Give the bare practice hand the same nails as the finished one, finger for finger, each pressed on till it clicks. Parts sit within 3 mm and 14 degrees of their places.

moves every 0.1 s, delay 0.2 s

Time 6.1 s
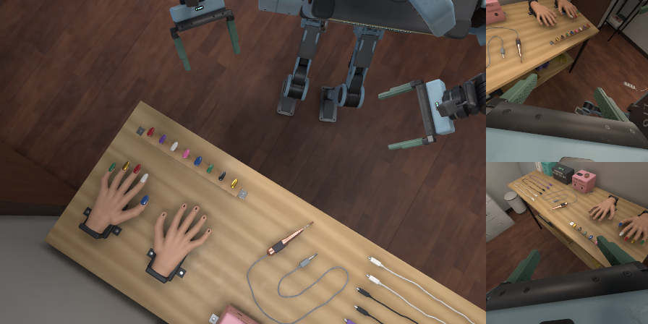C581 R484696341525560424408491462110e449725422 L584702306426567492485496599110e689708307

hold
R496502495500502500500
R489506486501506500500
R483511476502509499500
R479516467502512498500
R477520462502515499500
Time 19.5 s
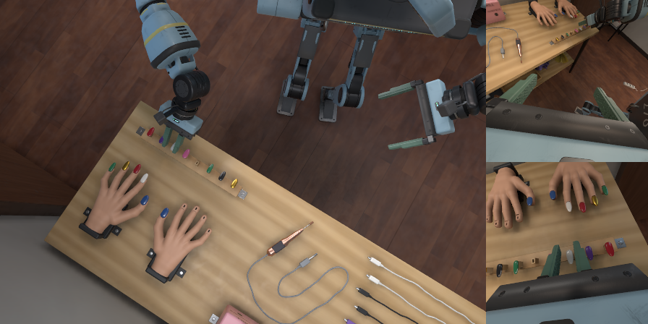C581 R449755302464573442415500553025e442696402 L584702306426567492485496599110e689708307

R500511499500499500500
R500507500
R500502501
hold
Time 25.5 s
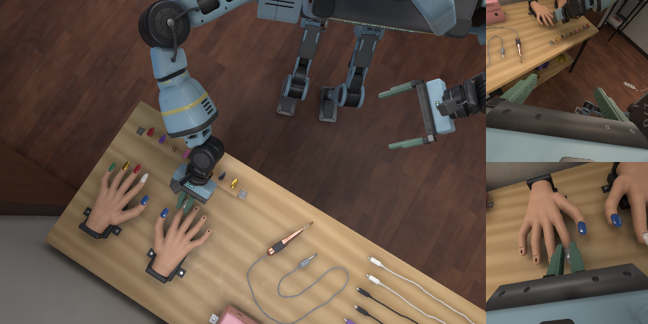C581 R458759259463572441415500553021e458682354 L584702306426567492485496599110e690708307

hold
R500498500
R501495501
R501492502
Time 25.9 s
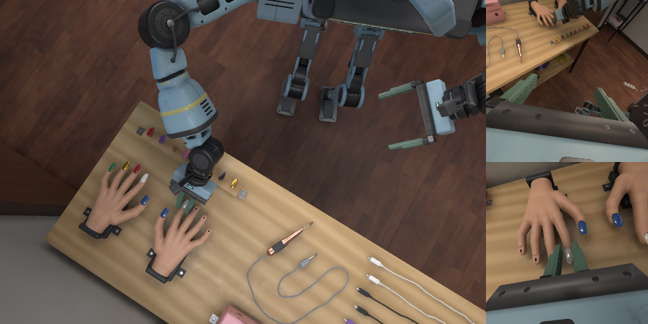C581 R458759259464572441415500552019e458681354 L584702306426567492485496599110e690708307

R501492502
R500495501
R500498500
hold
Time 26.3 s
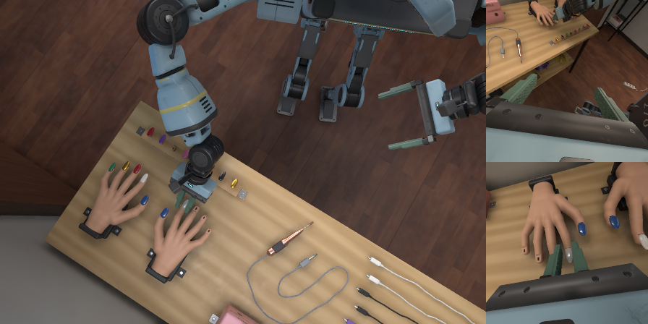C581 R459756259464572441415500552019e457680355 L584702306426567492485496599110e690708307

hold
R500500500500501500481
hold
hold
hold
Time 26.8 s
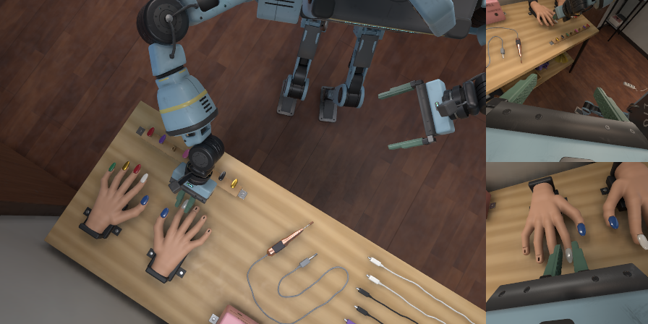C581 R459756259463572442415500553013e458680355 L584702306426567492485496599110e690708307

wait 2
R500501500
R500504500
R500506501
R500507501
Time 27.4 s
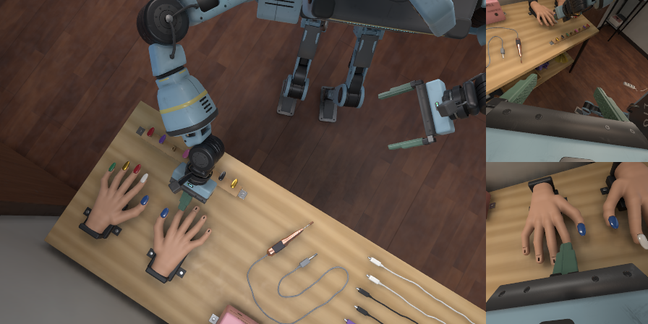C581 R459756259463572442415500553000e458680355 L584702306426567492485496599110e690708307

R500507501
R500510501
R500514502
R499517502501499499500
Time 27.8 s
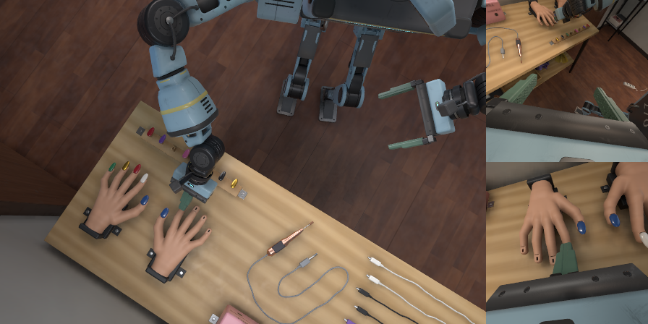C581 R459758260463572441415500553000e458681355 L584702306426567492485496599110e689708307

R499518501
hold
hold
R500505502503500499510
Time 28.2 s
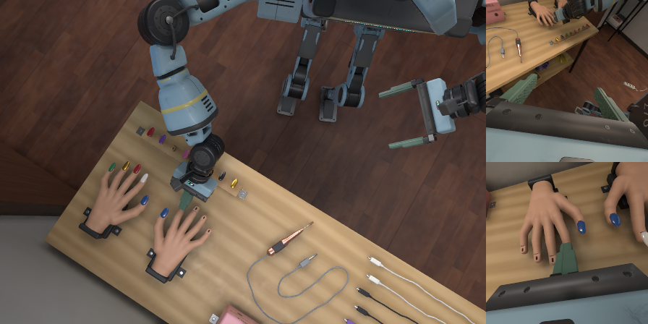C581 R459758260463570440415500553000e457682355 L584702306426567491485496599110e690708307

R500494506503500498525
R497485520
R491480535
R481488544501501500500
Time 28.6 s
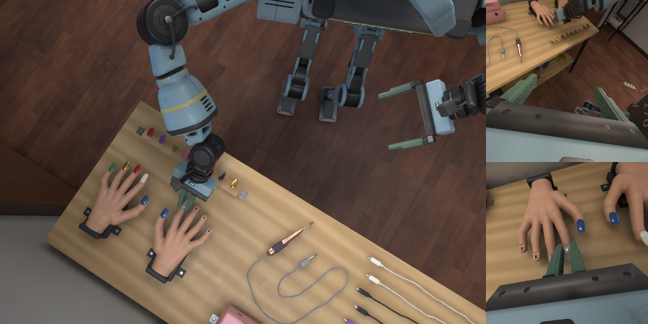C581 R459756262464572441415500553025e455679360 L584703305426567492485496599110e690708307

R472496544
R467501544
R467502544
R468501545
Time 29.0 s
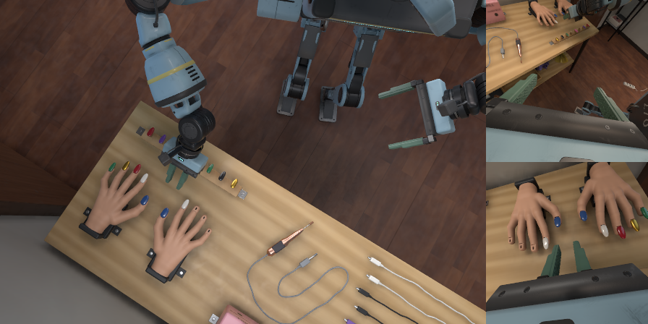C581 R451752278463573442415500553025e448680376 L584702306426567492485496599110e690708307

R470501545
R472502542501500500500
R476503539e507552550
R487505531e509538537
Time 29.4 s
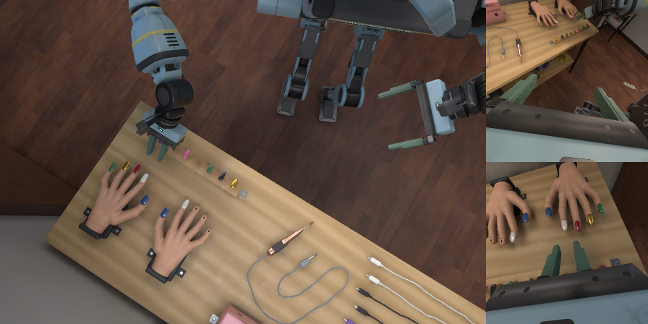C581 R438752298464572441415500553025e442695403 L584702306426567492485496599110e690708307

R496507523500500500500
R500505511
hold
R500500500
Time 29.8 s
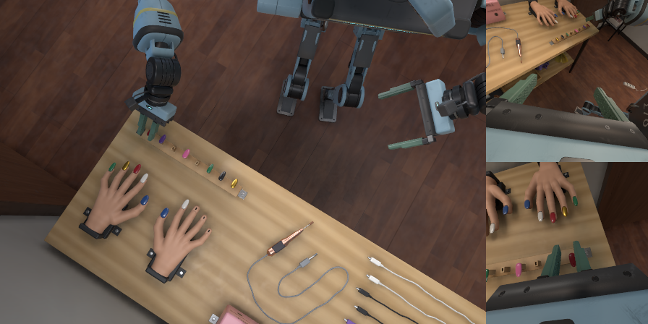C581 R431753312464572441415500553025e446713420 L584702306426567492485496599110e689708307

R500500500
hold
hold
R500506500
R500512501
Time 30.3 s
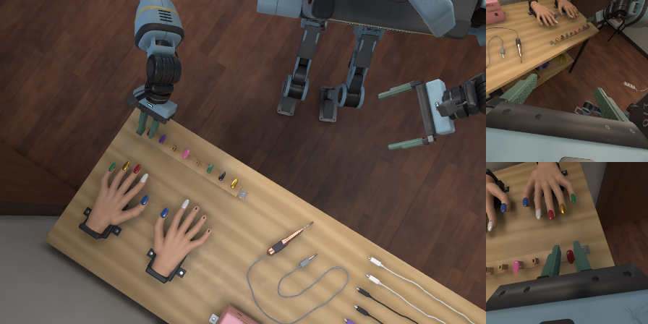C581 R431754313464572441415500553025e446714421 L584702306426567492485496599110e689708307

R499514501
R499511501
R500506500
hold
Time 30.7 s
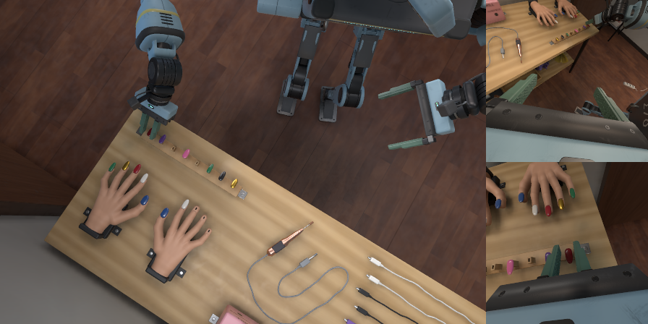C581 R431759313464572442415500553025e446714421 L584702306426567492485496599110e689708307

R500500500
hold
R500500500500500500475
hold
hold
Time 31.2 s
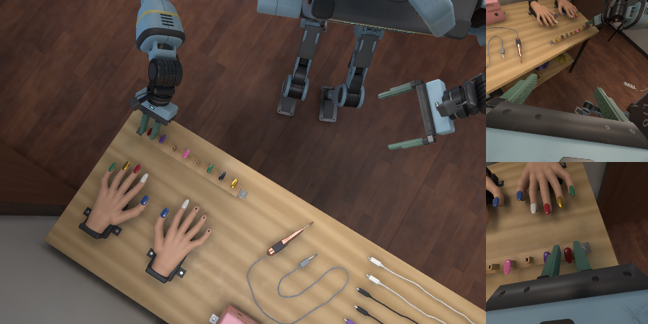C581 R431760313463572442415500553018e446714421 L584702306426567492485496599110e689708307

hold
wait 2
R500491500
R502483498
R511482489
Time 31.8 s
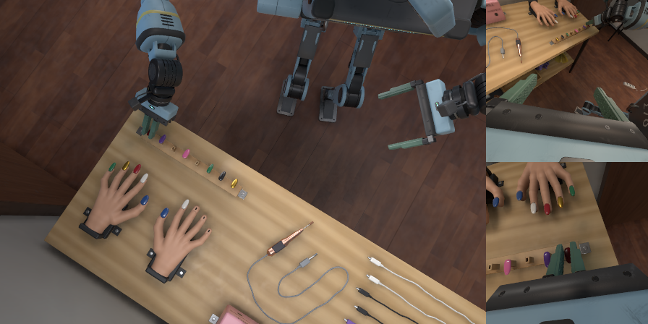C581 R431759313463572442415500553013e446714421 L584702306426567492485496599110e689708307

R520486478
R528492469
R532497464
R533499463
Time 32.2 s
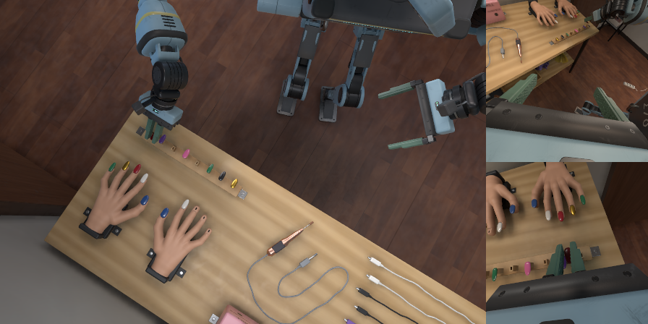C581 R437752306464572442415500553013e444709415 L584702306426567492485496599110e689708307

R533500464500500500500
R534499463e513466442
R535499462
R536500462
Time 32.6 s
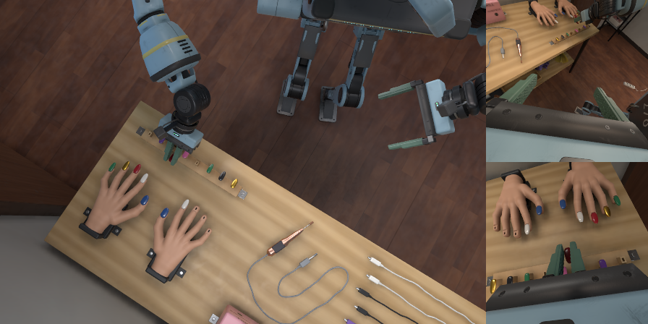C581 R452752290463573442415500553013e444685390 L584702306426567492485496599110e689708307

R534500463
R529501465
R522502468499500500500
R510504474
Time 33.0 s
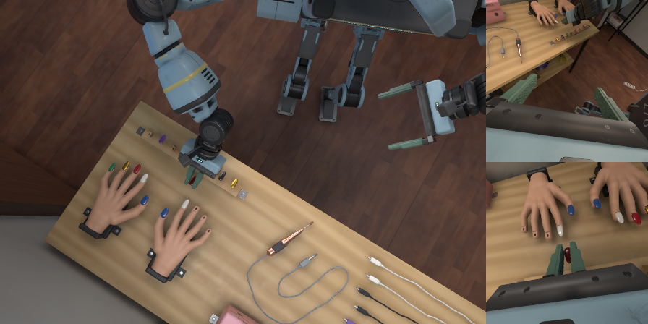C581 R468753271463573442415500553013e455676362 L584702306426567492485496599110e689708307

R500506482
R497504491
hold
hold
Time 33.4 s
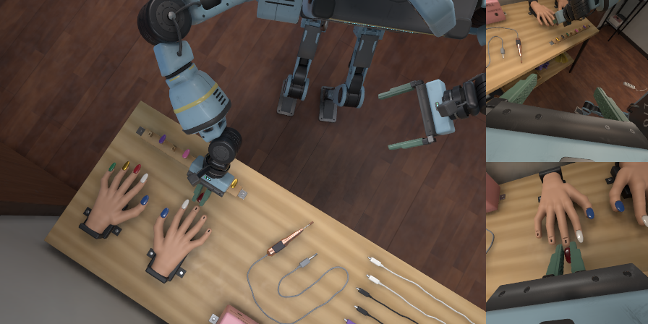C581 R470755263463573442415500553013e459677354 L584702306426567492485496599110e689708307

hold
hold
R496501493
R494501486
R494502486
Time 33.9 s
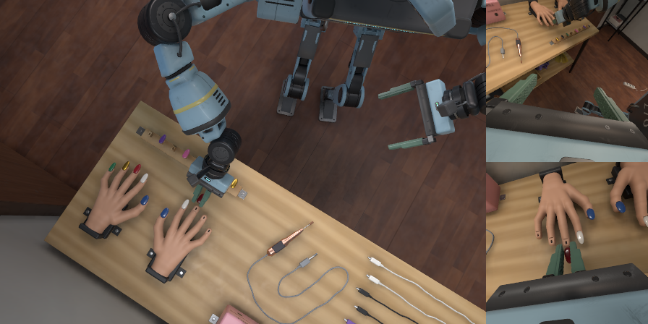C581 R469755262463573442415500553013e460677353 L584702306426567492485496599110e690708307

R495503490500499500500
R497502495
hold
hold
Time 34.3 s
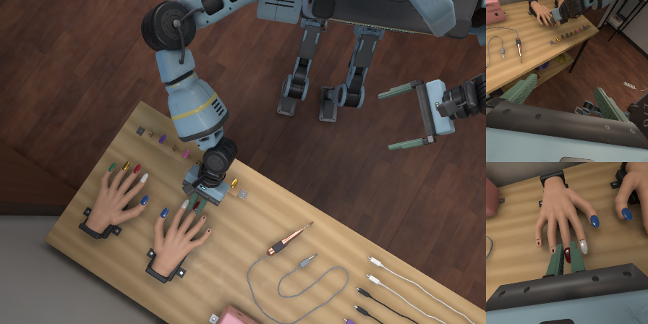C581 R467756258464573442415500553013e461678351 L584702306426567492485496599110e690708307

hold
R500503500
R500506500
R500507500
R500506500
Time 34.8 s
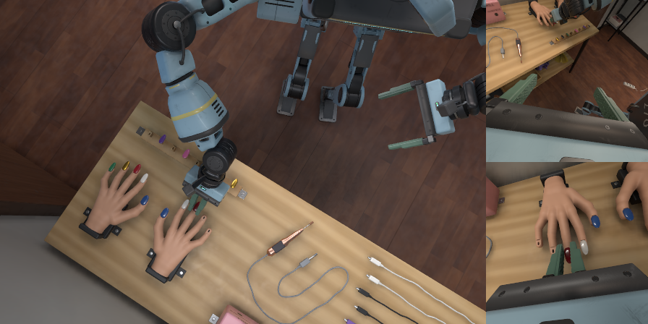C581 R467757257464573442415500553013e461678350 L584702306426567492485496599110e690708307

R500507500
R500508500
R500510501
R500513501
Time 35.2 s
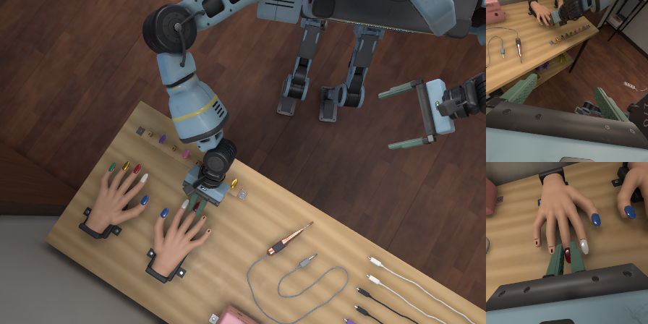C581 R467758257463572441415500553013e462679350 L584702306426567492485496599110e689708307

R500515501
R500517500
hold
hold
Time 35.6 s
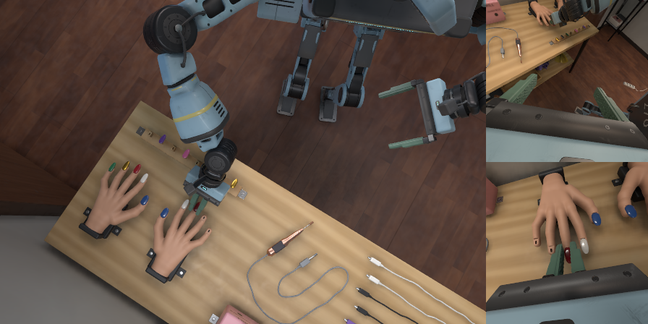C581 R467759257463571440415500553013e462680350 L584702306426567492485496599110e689708307

hold
R500509500
R500503500503500499510
R500502500502500499507
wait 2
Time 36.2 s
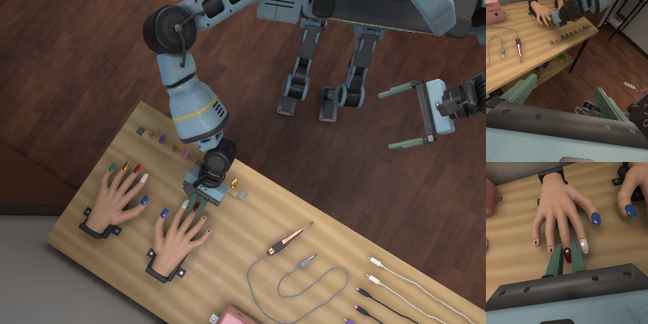C581 R467759258464573442415500553023e462680350 L584702306426567492485496599110e690708307

R500498500
R500495500
R501492501
R501492501
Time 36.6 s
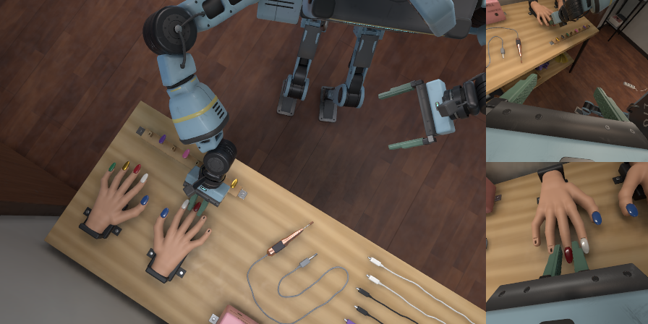C581 R467759257464573442415500553020e462679350 L584702306426567492485496599110e690708307

R500495501
R500498501
hold
hold
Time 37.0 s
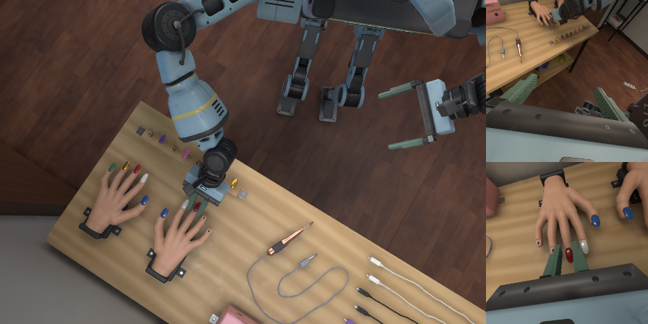C581 R467756258464573442415500553020e461678351 L584702306426567492485496599110e690708307

R500500500500500500480
hold
hold
hold
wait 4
